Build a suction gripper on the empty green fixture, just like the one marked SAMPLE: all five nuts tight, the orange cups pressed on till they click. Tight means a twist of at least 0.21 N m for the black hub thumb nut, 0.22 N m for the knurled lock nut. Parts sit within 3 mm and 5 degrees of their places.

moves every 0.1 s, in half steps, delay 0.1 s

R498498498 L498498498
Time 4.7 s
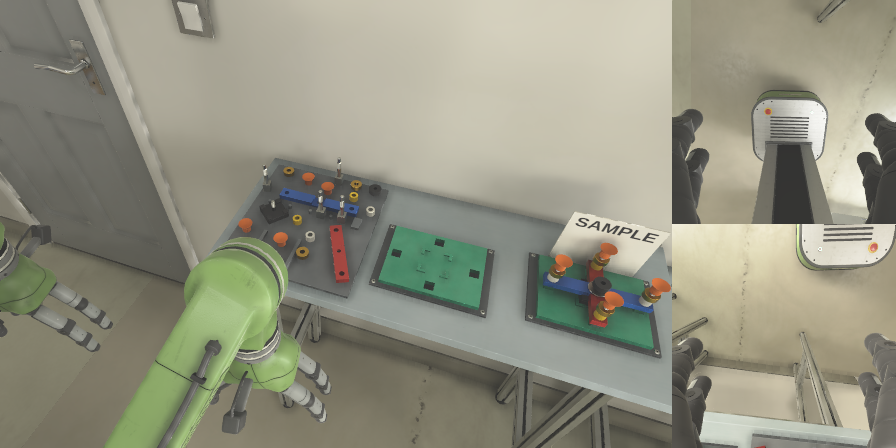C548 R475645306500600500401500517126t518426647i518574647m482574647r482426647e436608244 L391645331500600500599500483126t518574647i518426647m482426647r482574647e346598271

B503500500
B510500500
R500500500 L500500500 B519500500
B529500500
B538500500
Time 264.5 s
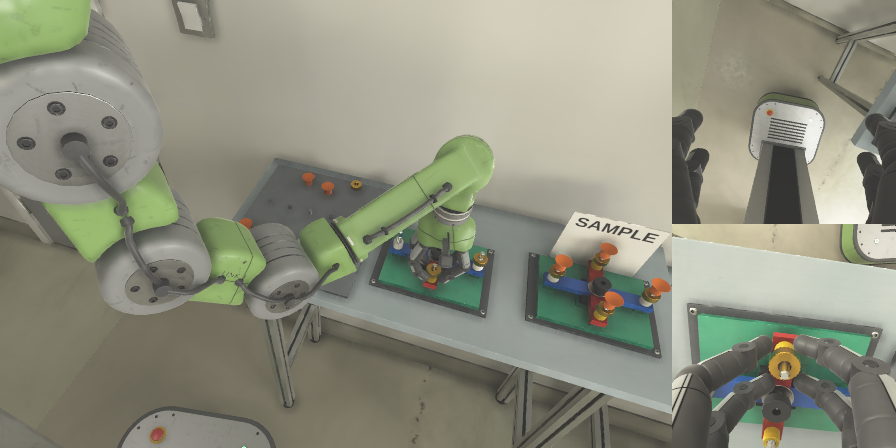C548 R545661368500600501400500509016t519484647i518516647m482516647r482484647e477613332 L391637412500600500600500501126t518574647i518426647m482426647r482574647e358597346

R498498498500386500500
R498498498500386500500
R498498498502386500500
R496498499502386500500
R498496500500384498500
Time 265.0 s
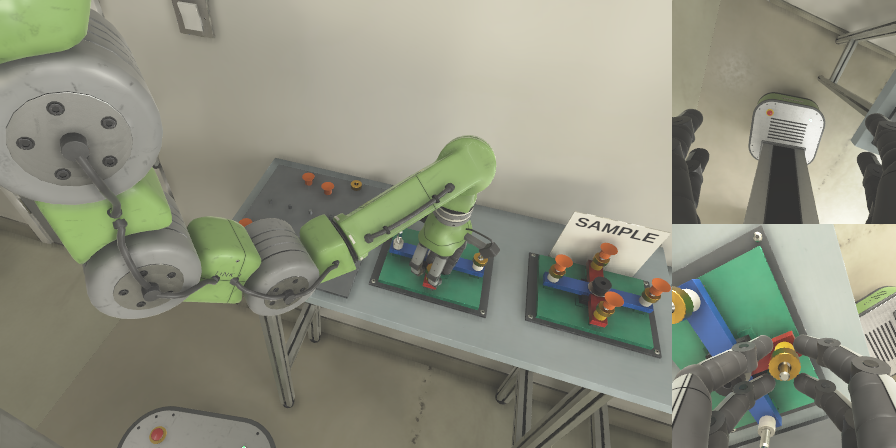C548 R545661368499600501449500414016t519484647i518516647m482516647r482484647e477610332 L391637412500600500600500501126t518574647i518426647m482426647r482574647e358597346

R498498498500384498500
R498498498500386500500t500503500i500497500m500497500r500503500
R498498498500386500500t500505500i500495500m500495500r500505500
R498498500500386500500t500505500m500495500r500505500
R498498500500386500500t500505500i500495500m500495500r500505500
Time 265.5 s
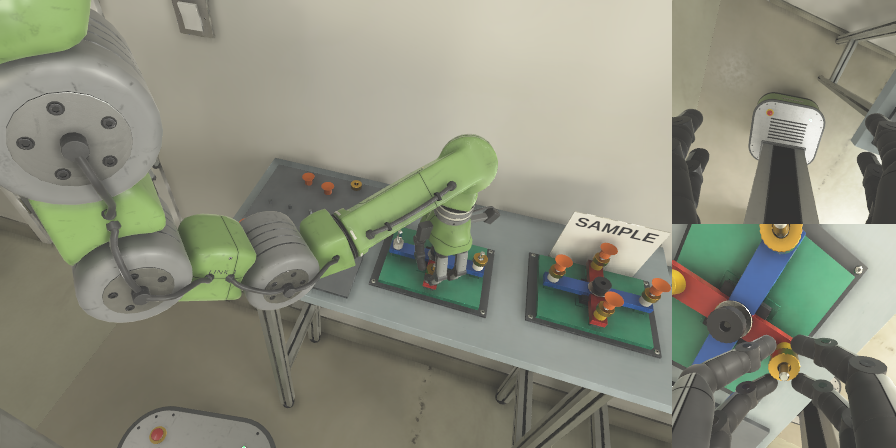C548 R545661368499600500538500407009t519488647i518513647m482513647r482487647e477608332 L391637412500600500600500501126t518574647i518426647m482426647r482574647e358597346

R498496500500400500500t500505500i500495500m500495500r500505500
R496498497500476500500t500505500i500495500m500495500r500506500
R498498498502558500500t500505500i500495500m500495500r500501500
R498498498502604500500t500504499i500495498m500494498r500506498
R498500498500614500500t500508496i500488494m500487494r500512494
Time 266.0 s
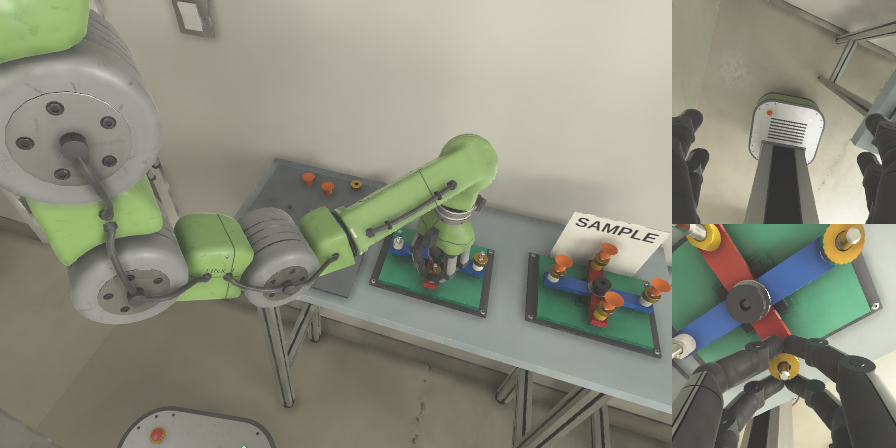C548 R545661368499600500548501412000t519493647i518507647m482507647r482492647e477607332 L391637412500600500600500501126t518574647i518426647m482426647r482574647e358597346

R498500500498614500500t500513494i500482491m500482491r500519491
R498498500500614500500m500482491
R498498498500614498500
R498498498500614500500
R498498500500614500500
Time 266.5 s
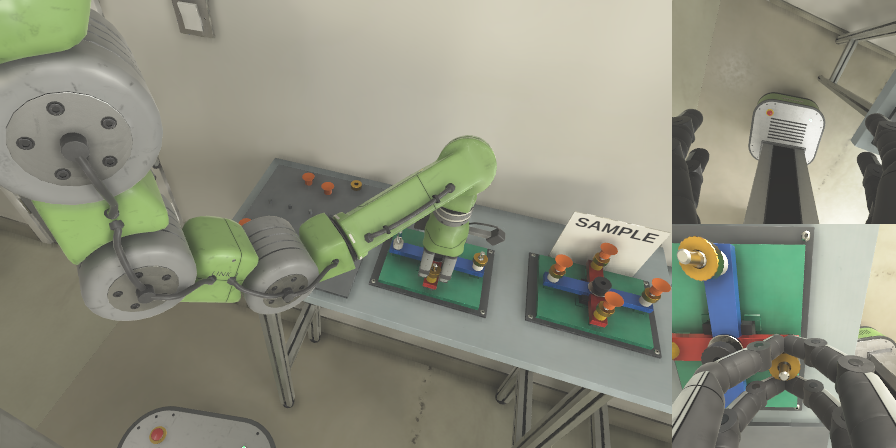C548 R545661368500600501460501408000t519495647i518506646m482506646r482495646e477610332 L391637412500600500600500501126t518574647i518426647m482426647r482574647e358597346

R498498500500614500500
R498498500500614500500
R498498498500614500500
R498498498500614500500
R498498500500614500500
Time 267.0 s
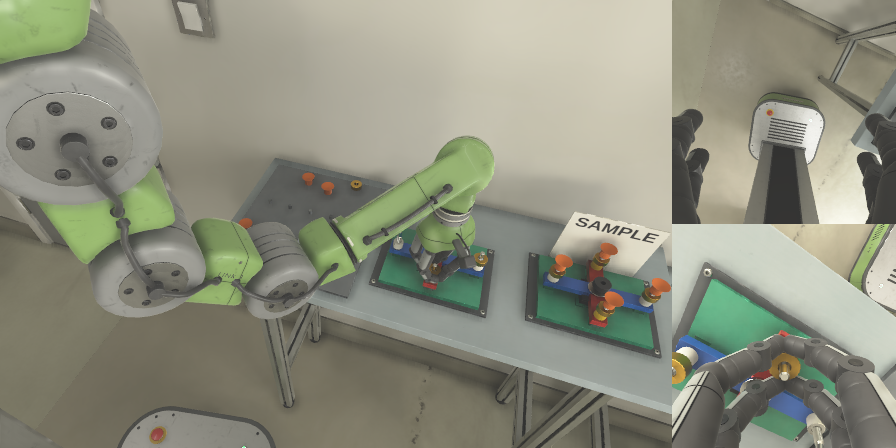C548 R545661368501600501401501486000t519495647i518506646m482506646r482495646e477612332 L391637412500600500600500501126t518574647i518426647m482426647r482574647e358597346

R498498500500614500500
R498498500500614500500
R498498500500614500500
R498498500500614500500
R498498500500614500500
